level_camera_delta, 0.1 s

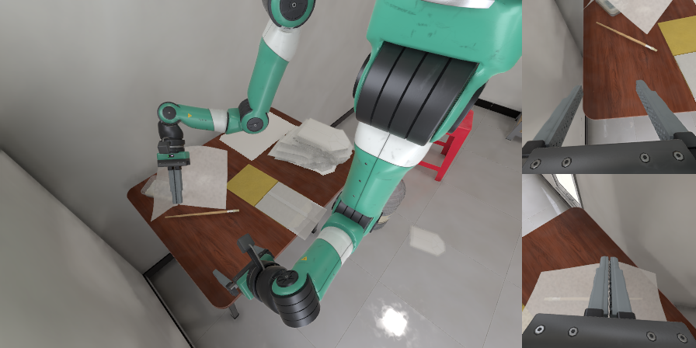R -257 577 412, 3 74 -67, -100 3 -2, 2. L -80 571 227, -51 69 51, 71 0 70, 80. Base. Camera 1456, -2 75 66, 100 2 0

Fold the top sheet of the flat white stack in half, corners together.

R532496458498474500500 L500500500
